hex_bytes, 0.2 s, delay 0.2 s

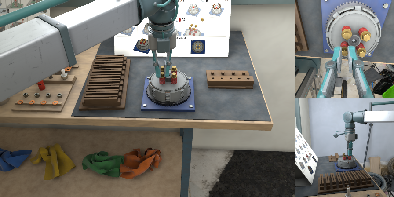R 17 478 657, 0 100 1, 100 0 5, 11. Base. Camera 581, -3 66 75, 100 5 0

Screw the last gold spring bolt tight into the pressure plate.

8007FF8047FA7F9D45FFA800800800
